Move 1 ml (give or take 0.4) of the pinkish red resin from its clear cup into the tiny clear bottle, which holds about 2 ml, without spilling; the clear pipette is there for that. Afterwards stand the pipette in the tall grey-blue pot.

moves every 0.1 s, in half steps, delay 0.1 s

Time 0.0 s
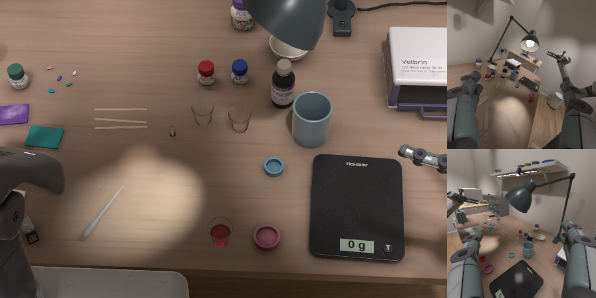C555 R571712409433507574573492567126t500425646i512574647m488574647e560771317 L396722436596507528528465411126t500575645i512426647m488426647e337782351

R497496499 L497498499
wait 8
R497498497
R484498497502498495500t500506500i500494500m500494500
R468500498503494490500t500512500i500489500m500489500
R443502500504488482500t500511500i500489500m500489500
R422504501506484475500t500509499i500490499m500490499
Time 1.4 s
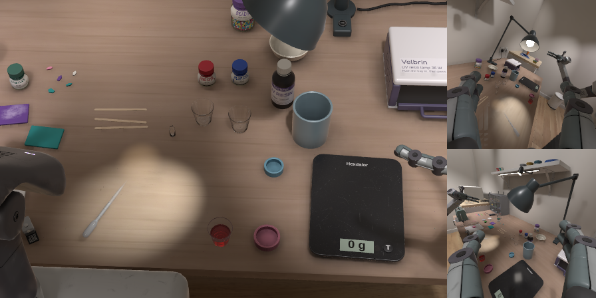C555 R568713408432508573572488569120t500431646i512568647m488568647e560772317 L396722436596507528528465411126t500575645i512426647m488426647e337782351

R408506502509482470500t500507500i500489500m500489500
R402510504510480467500t500506500i500489500m500489500
R401514502510478467500t500506500i500488500m500488500
R401516502510478467500t500506499i500489498m500489498
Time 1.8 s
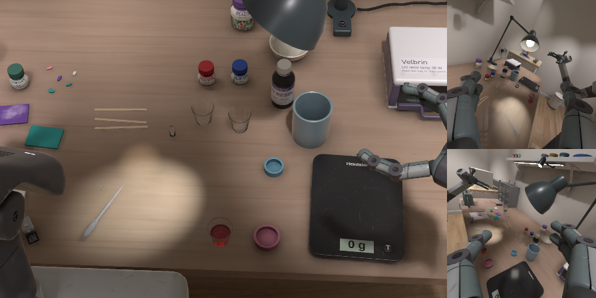C555 R550715409426519565559471576096t500442646i512554647m488554647e559772317 L396722436596507528528465411126t500575645i512426647m488426647e337782351

R401520502510478467500t500507500i500489494m500489494
R401522502510480467500t500508500i500488488m500488488
R405522501509480470500t500509499i500487486m500487486
R405524501509480470500t500509495i500489490m500489490
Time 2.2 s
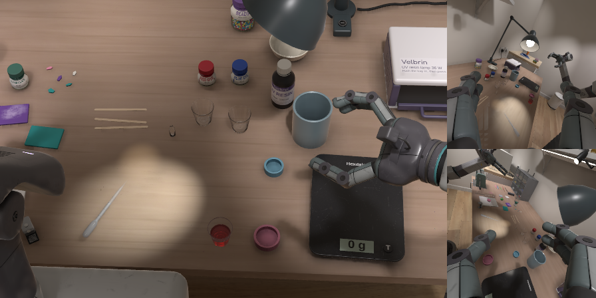C555 R530720410423533555538454580072t500450646i512539641m488539641e560772319 L396722436596507528528465411126t500575645i512426647m488426647e337782351

R407528500508480468500t500509491i500490495m500490495
R406532498510480467500t500509488i500491498m500491498
R407532500511480469500t500511488i500494499m500494499
R407534500511480469500t500510492i500494499m500494499
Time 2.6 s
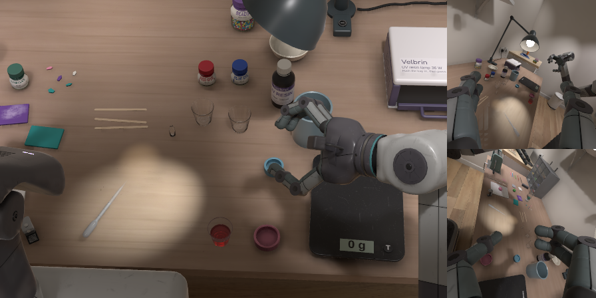C555 R510727410425547547514443581047t500462637i512526631m488526631e563769321 L396722436596507528528465411126t500575645i512426647m488426647e337782351

R407536500510480467500t500508496i500495500m500495500
R411538499508480468500t500506499
R409542499508478468500t500505500i500498500m500498500
R411542501511480469500t500505500i500501500m500501500e511468575
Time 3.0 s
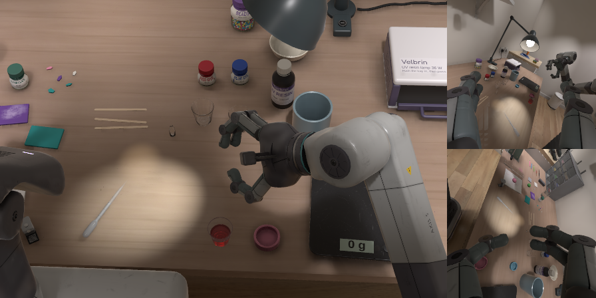C555 R491735410432561540488437577030t500473629i512520631m488520631e569762329 L396722436596507528528465411126t500575645i512426647m488426647e337782351

R413544500511480469500t500505499i500497499m500497499e492482587
R413546500509480470500t500502500i500499500m500499500e474494596
R414548502508480468500t500502500i500498500m500498500e458502599
R416550501510480467500t500507498i500495498m500495498e446508595
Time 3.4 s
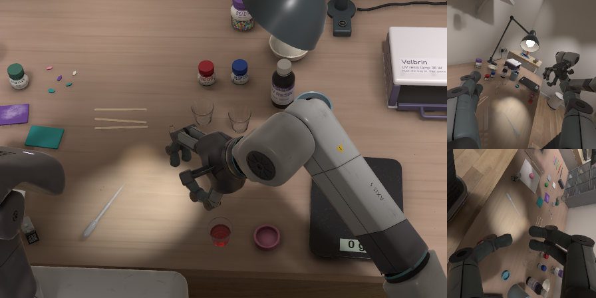C555 R473746411442574535463438569023t500478629i512518630m488518630e568757345 L396722436596507528528465411126t500575645i512426647m488426647e337782351

R418554501510480467500t500502500i500501500m500501500e437512589
R420556500509480470500t500500501e444498585
R420560502508478468500e448482583
R427562504508480468500e454464581
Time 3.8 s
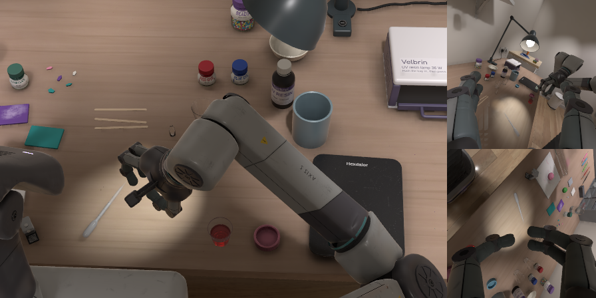C555 R456757411455583533440445558019t500481629i512517630m488517630e557758364 L395722436596507528528465411126t500575645i512426647m488426647e337782351

R429566503508480468500e452456582
R432570504504482469500e444458578
R441568506495486472500e438460572
R448566507485490474500e433462563
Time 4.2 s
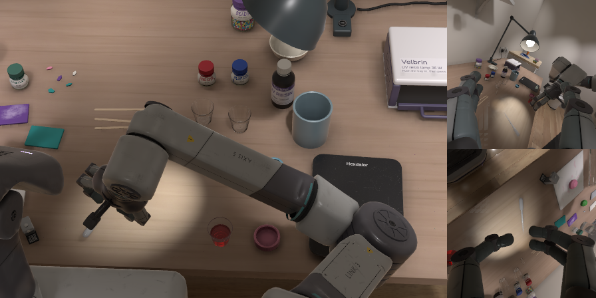C555 R441772413471590532421459546022t500480630i512519630m488519630e546750381 L395722436596507528528465411126t500575645i512426647m488426647e337782351

R456566509477496476500e430472554
R463562510471498478500e430476543
R468564513469500479500e429490533
R475556513472500480500
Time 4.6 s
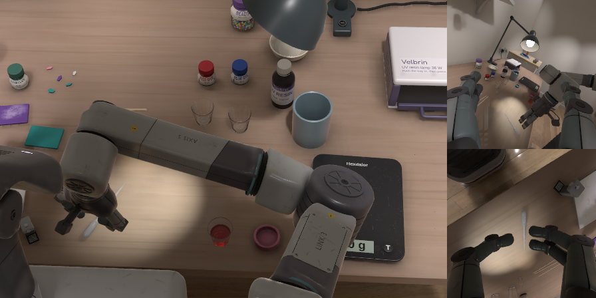C555 R432786415488598517414481547022t500480630i512519630m488519630e531744393 L395722436596507528528465411126t500575645i512426647m488426647e337782351

R484544508480500484500
R491526505486500490500e465496510
R496512501e484492508
hold
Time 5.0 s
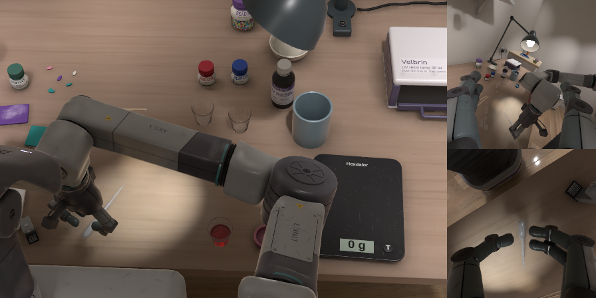C555 R428796417500600501412500548022t500480630i512519630m488519630e520743396 L395722436596507528528465411126t500575645i512426647m488426647e337782351

hold
hold
hold
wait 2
R504496499
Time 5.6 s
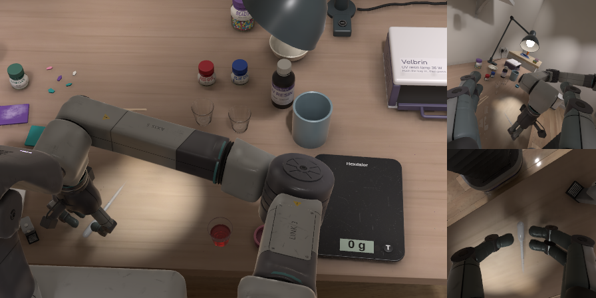C555 R427797417500600500412500548022t500480630i512519630m488519630e519743397 L395722436596507528528465411126t500575645i512426647m488426647e337782351

hold
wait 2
R501498497
R502502499
R504506499
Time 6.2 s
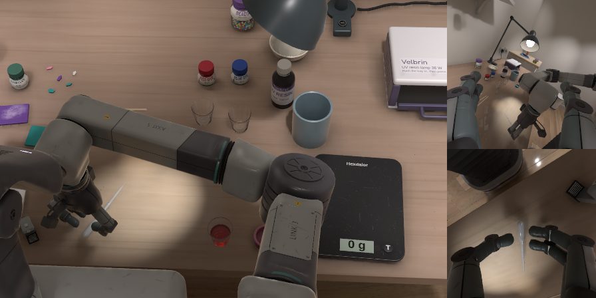C555 R428797417500600500412500548022t500480630i512519630m488519630e520743397 L395722436596507528528465411126t500575645i512426647m488426647e337782351

R504508501
R504508501
R504508501
R504510499
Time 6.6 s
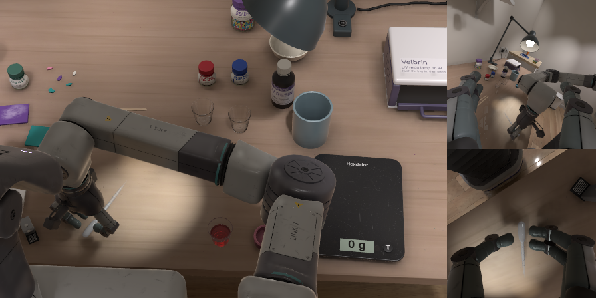C555 R428799417500600500412500548022t500480630i512519630m488519630e520743396 L395722436596507528528465411126t500575645i512426647m488426647e337782351

R502510499
R501508497
R501506497
R501506497
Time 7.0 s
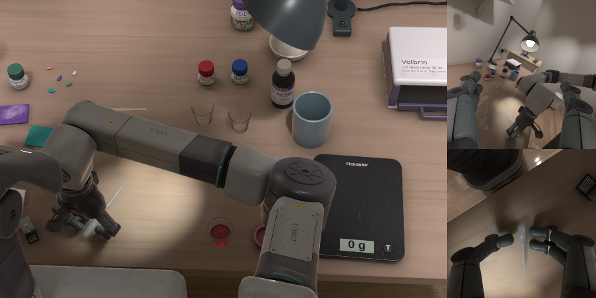C555 R428801417500600500412500548022t500480630i512519630m488519630e520744396 L395722436596507528528465411126t500575645i512426647m488426647e337782351

R502506499
R501506497
R501504497
R501496497
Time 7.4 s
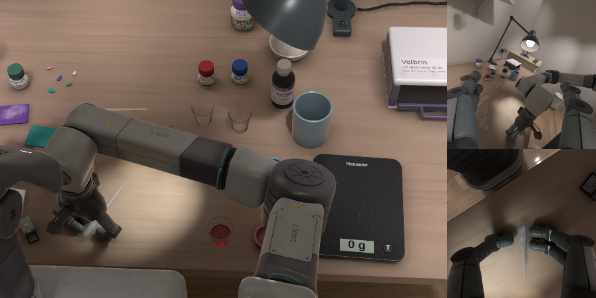C555 R429803417500600500412500548022t500480629i512519630m488519630e520745396 L395722436596507528528465411126t500575645i512426647m488426647e337782351

hold
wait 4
Rt500504500i500498500m500498500
Rt500506500i500496500m500496500
Ri500496500m500496500
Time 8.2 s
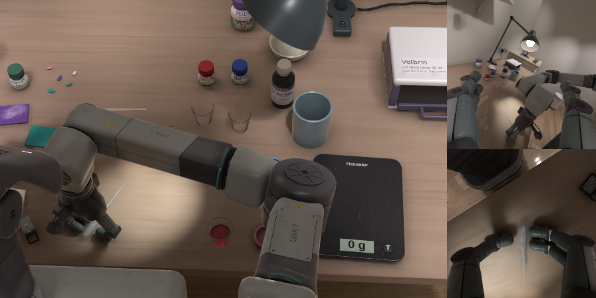C555 R429803417500600500412500548021t500480630i512518630m488518630e520745396 L395722436596507528528465411126t500575645i512426647m488426647e337782351

Rt500504500i500496500m500496500
Rt500503500i500495500m500495500
Rt500503500
Rt500498499i500495500m500495500
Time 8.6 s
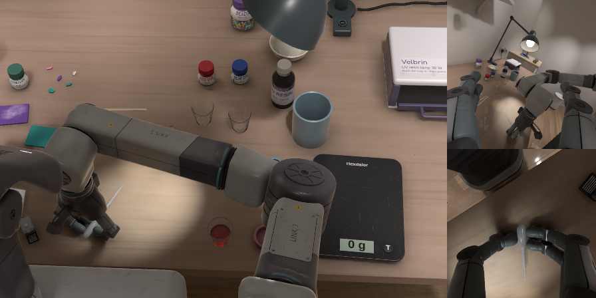C555 R429803417500600500412500548011t500486630i512514630m488514630e520745396 L395722436596507528528465411126t500575645i512426647m488426647e337782351

Rt500500499i500500499m500500499
Rt500502498i500499499m500499499
Rt500506496i500498498m500498498
Rt500506497
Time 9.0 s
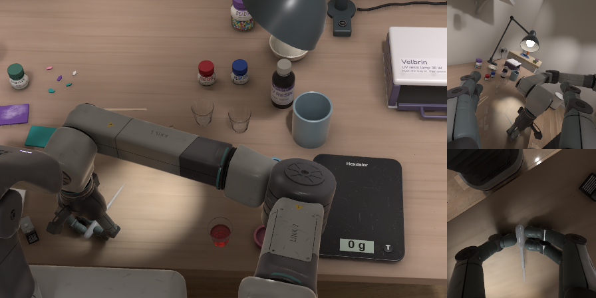C555 R429803417500600500412500548010t500485629i512512630m488512630e520745396 L395722436596507528528465411126t500575645i512426647m488426647e337782351

Ri500496499m500496499
Rt500504499i500496499m500496499
hold
Ri500496498m500495498
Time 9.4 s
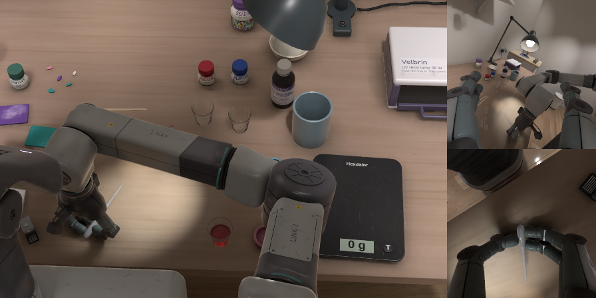C555 R429803417500600500412500548006t500488628i512511630m488511630e520745396 L395722436596507528528465411126t500575645i512426647m488426647e337782351

Rt500504498i500496498
R501492497
R501484497t500505498i500496498
R502472499499504503500
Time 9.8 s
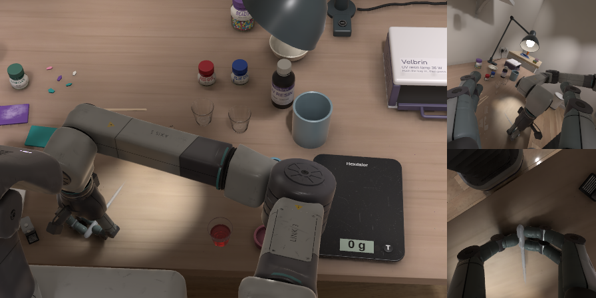C555 R429802417500600500412500548005t500488629i512510630m488510630e520744396 L395722436596507528528465411126t500575645i512426647m488426647e337782351

R502462499496508508500
R506454500494512515500
R510448499493518522500
R515444499491522524500
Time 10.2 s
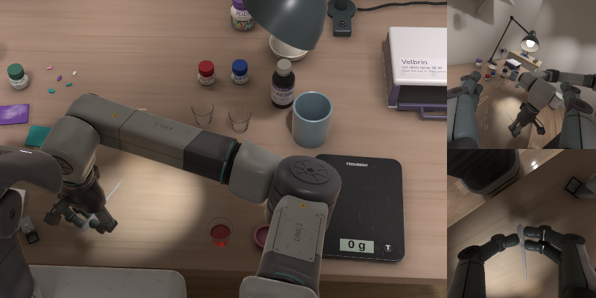C555 R428796417495600498415497552005t500489629i512510630m488510630e523743396 L395722436596507528528465411126t500575645i512426647m488426647e337782351

R515446499490524527500
R518446498490524527500
R522448497490524527500
R527448497488524527500
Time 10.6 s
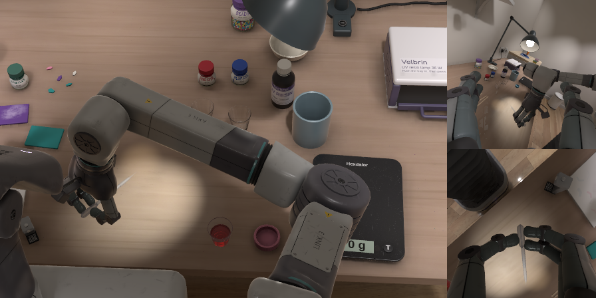C555 R431785417476597494426486566005t500489629i512510630m488510630e533744392 L395722436596507528528465411126t500575645i512426647m488426647e337782351

R528450497489526529500
R532452495491526529500
R534454495490524527500
R537458496488524527500e551518451
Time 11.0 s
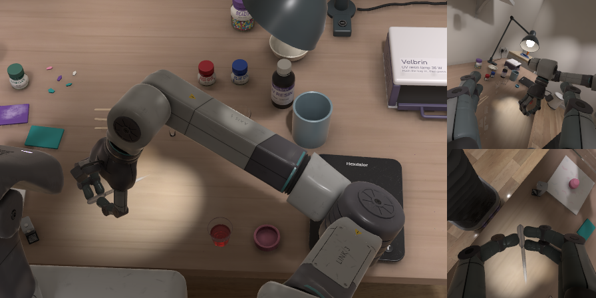C555 R436774417456589493444478580005t500489629i512510630m488510630e545746384 L395722436596507528528465411126t500575645i512426647m488426647e337782351

R539460497488524527500e551518445
R542464494490524527500
R544464493490524527500
R546468493490524527500
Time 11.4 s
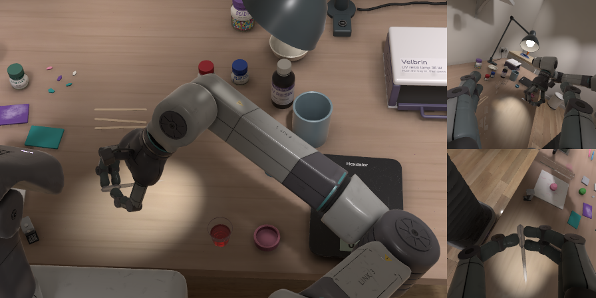C555 R444766417438579496463476590005t500489629i512510630m488510630e556749373 L395722436596507528528465411126t500575645i512426647m488426647e337782351

R547470495490524527500
R549472496491524529500
R549476494491522529500
R553480495490524527500
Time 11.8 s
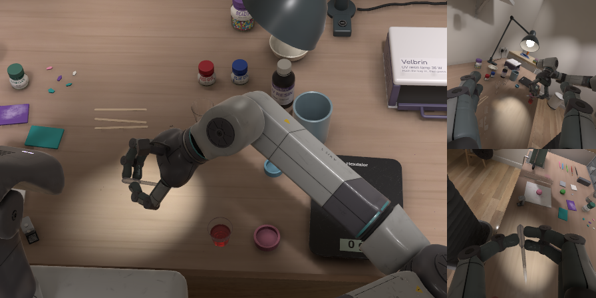C555 R453760416424565503484477596005t500489629i512510630m488510630e567749358 L395722436596507528528465411126t500575645i512426647m488426647e337782351

R552482493488524527500
R552486493489524529500t500504499i500495498m500495497
R552490493491524529500
R554496492491524529500
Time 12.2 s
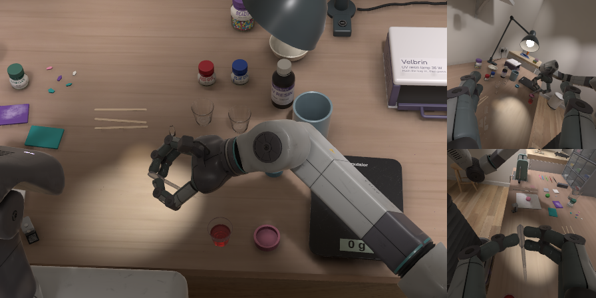C555 R464756415414550512505484599005t500489629i512510630m488510630e577746340 L396722436596507528528465411126t500575645i512426647m488426647e337782351

R554500492490524527500
R549504494489524525500
R545508495491522524500
R533508493494516519500
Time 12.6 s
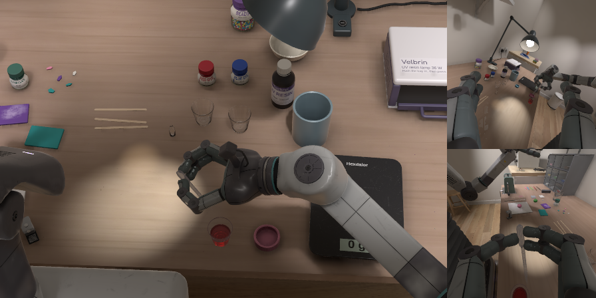C555 R475755415409534525524494597005t500488630i512510630m488510630e582738323 L396722435596507528528465411126t500575645i512426647m488426647e337782351

R523508494496512512500e488526460
R511502496498506507500e490524478
Re494514494
R501498497
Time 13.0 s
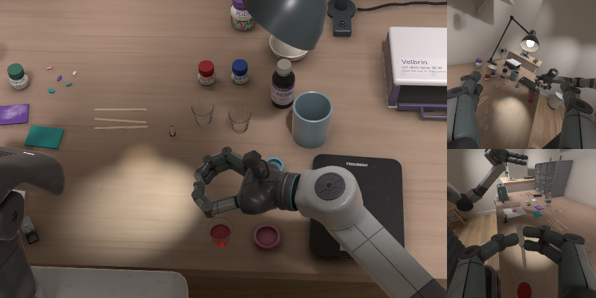C555 R480757414409526532533500594005t500488630i512510630m488510630e581741314 L396722436596507528528465411126t500575645i512426647m488426647e337782351

hold
Rt500506497i500495497
R499504496t500507496i500494497m500494498
R498512494m500494497e493516498
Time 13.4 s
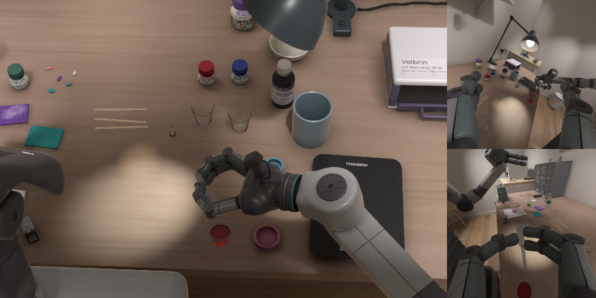C555 R481757414409526532533500594005t500488630i512510630m488510630e581742314 L396722436596507528528465411126t500575645i512426647m488426647e337782351

R499526492t500508496m500493497e484532491
R501538491i500494497e475546483
R501544489e469554479
R501544489e466554480
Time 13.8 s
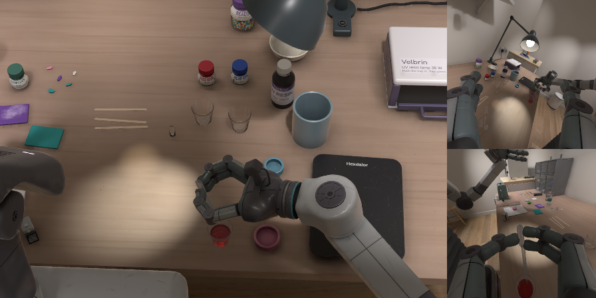C555 R481762413409526532533500594003t500489630i512509630m488510630e578747311 L396722436596507528528465411126t500575645i512426647m488426647e337782351

R501534491499500498500e471542484
R500522494e478530491
R501510496
R499502498
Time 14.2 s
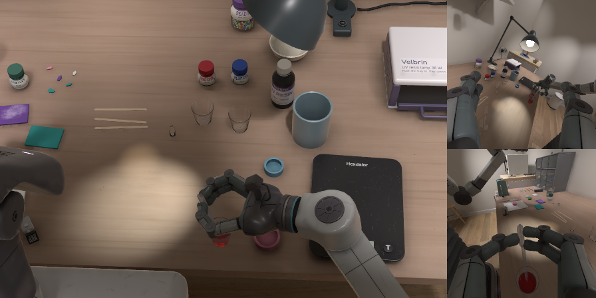C555 R481770412409526532533500594003t500489630i512509630m488510630e572756307 L396722436596507528528465411126t500575645i512426647m488426647e337782351

R499498498500500500500
hold
hold
hold
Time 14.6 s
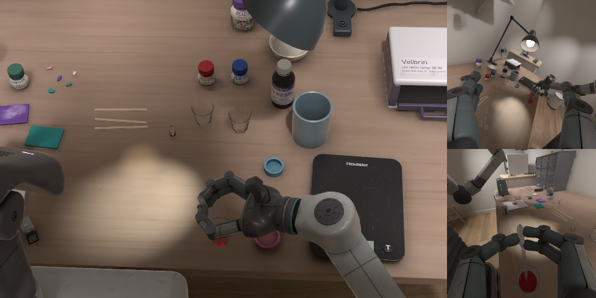C555 R481771412409526532533500594003t500489630i512509630m488510630e572757307 L396722436596507528528465411126t500575645i512426647m488426647e337782351

hold
R497496497
hold
hold
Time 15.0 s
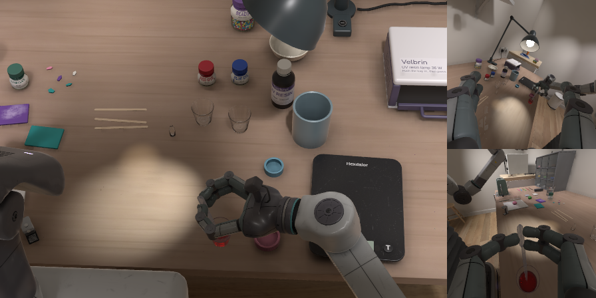C555 R481771412409526532533500594003t500489630i512509630m488510630e572757307 L396722436596507528528465411126t500575645i512426647m488426647e337782351

hold
Rt500506496m500494497
Rt500504498i500496498m500496498
Rt500503498i500497498
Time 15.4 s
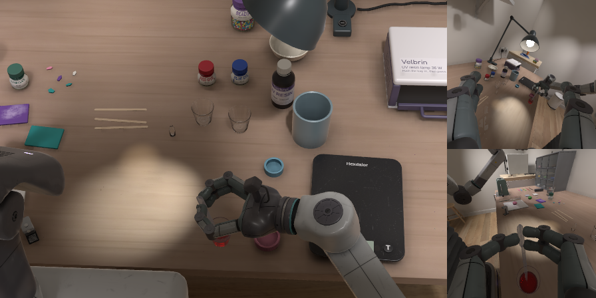C555 R480771412409526532533500594003t500489630i512509630m488510630e572757307 L396722436596507528528465411126t500575645i512426647m488426647e337782351

Rt500502499i500498499m500497499
Rt500502499m500498499
Rt500502499i500499499
Rt500502499m500499499
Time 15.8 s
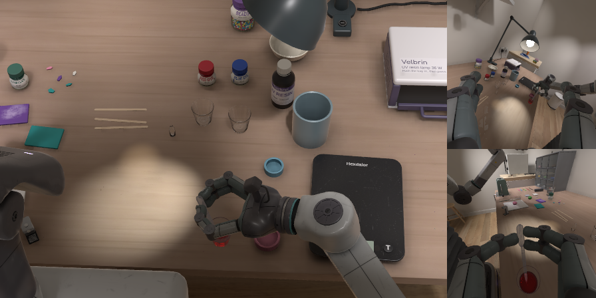C555 R480771412409526532533500594005t500488630i512510630m488510630e572757307 L396722436596507528528465411126t500575645i512426647m488426647e337782351

hold
hold
Ri500498500
Rt500502499
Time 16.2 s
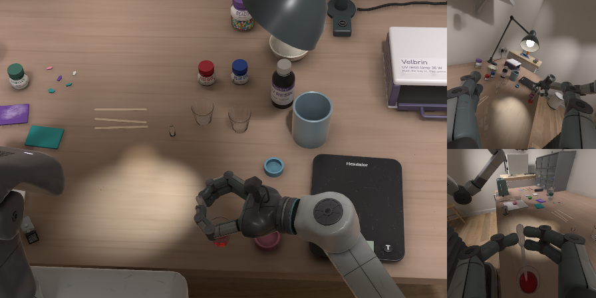C555 R480771412409526532533500594006t500487631i512510630m488511631e572757307 L396722436596507528528465411126t500575645i512426647m488426647e337782351

Ri500499500
hold
hold
hold
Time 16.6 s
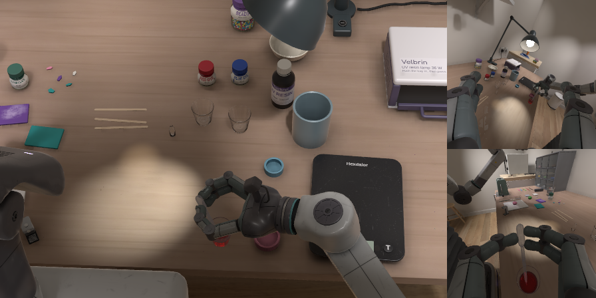C555 R480771412409526532533500594007t500487631i512511631m488511631e572757307 L396722436596507528528465411126t500575645i512426647m488426647e337782351

R499488498i500498499e497504503
R499476498m500498500e495508504
R500458500e496508508
R497448503e503500514
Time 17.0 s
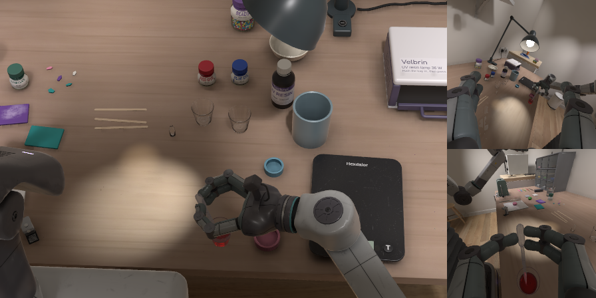C555 R480769412409526532533500594007t500487631i512511631m488511631e571757307 L396722436596507528528465411126t500575645i512426647m488426647e337782351

R494446515500504500500m500498499e509494526
R488454527500508500500e510492537
R480470551501514502500e506502555
R472482573503520501500e498510568
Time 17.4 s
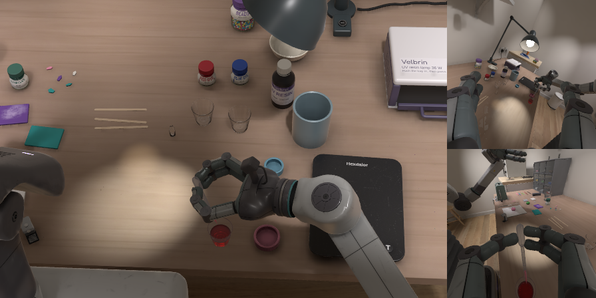C555 R479759415410526534536500593007t500487631i512511631m488511631e572757311 L396722435596507528528465411126t500575645i512426647m488426647e337782351

R470494586501524502500
R468494591500526500500
R466498592500526500500
R466498592502526499500
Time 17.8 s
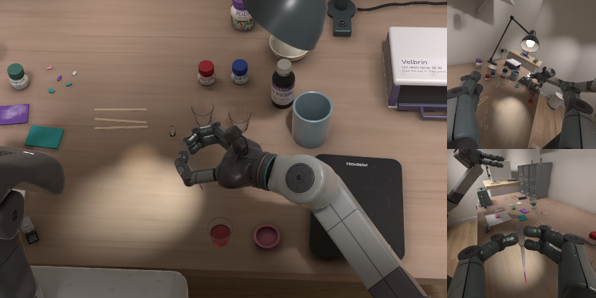C555 R473757433416525548550500587007t500487631i512511631m488511631e571759326 L396722436596507528528465411126t500575645i512426647m488426647e337782351

R466500592502526499500
R467498594500526500500
R467498594501528502500e453520579
R467500589501526502500e442528573
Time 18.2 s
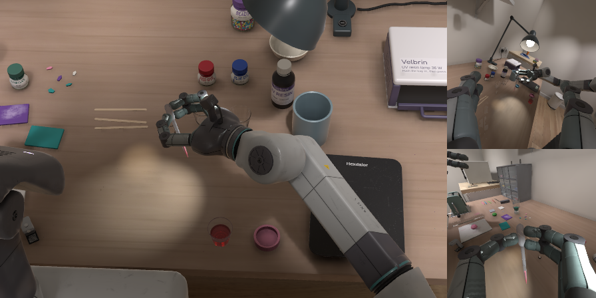C555 R466757453426525562564500576007t500487631i512511631m488511631e566761343 L396722436596507528528465411126t500575645i512426647m488426647e337782351

R470504580500524500500e439530561
R475510568499520498500
R482514553500516500500
R488520534500512500500
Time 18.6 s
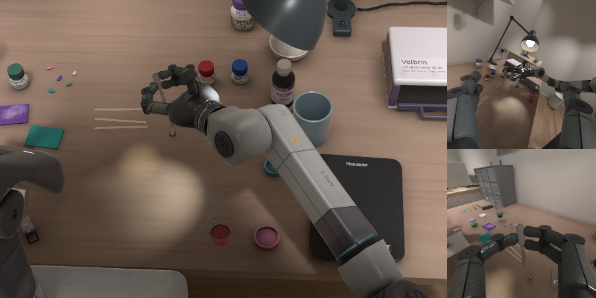C555 R460758470437524574576500565007t500487631i512511631m488511631e554767356 L395722436596507528528465411126t500575645i512426647m488426647e337782351

R494516519
R496510512500504500500
R498504505
hold
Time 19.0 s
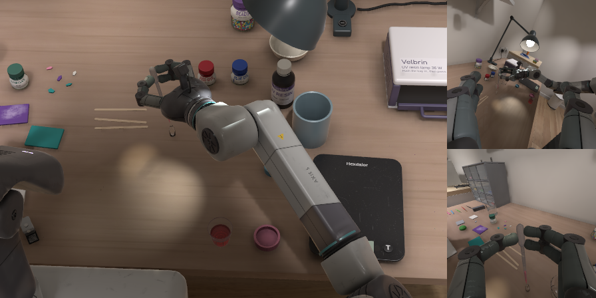C555 R458762476441524577580500560007t500487631i512511631m488511631e549769358 L395722436596507528528465411126t500575645i512426647m488426647e337782351

R501498497
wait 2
R501498497
R503502497
R505504496
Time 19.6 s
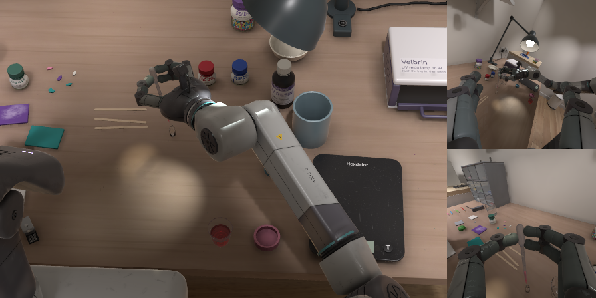C555 R458763476442524577580500560007t500487631i512511631m488511631e549770358 L395722436596507528528465411126t500575645i512426647m488426647e337782351

R506506498
R504506499
R501506497
R501504497
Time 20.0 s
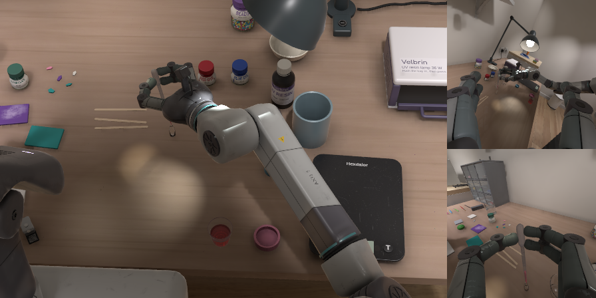C555 R459764476442524577580500560007t500487631i512511631m488511631e549770358 L395722436596507528528465411126t500575645i512426647m488426647e337782351

R501504497
R499504498
hold
hold
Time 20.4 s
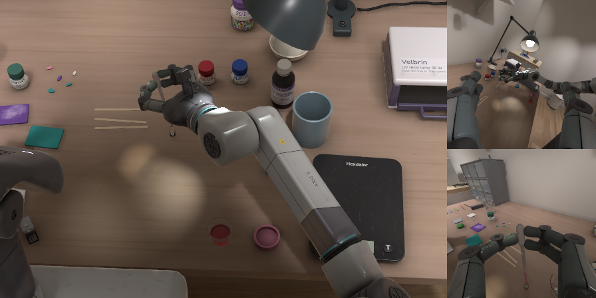C555 R459766476442524577580500560007t500487631i512511631m488511631e549770357 L395722436596507528528465411126t500575645i512426647m488426647e337782351

R501498496
hold
R501496497
hold
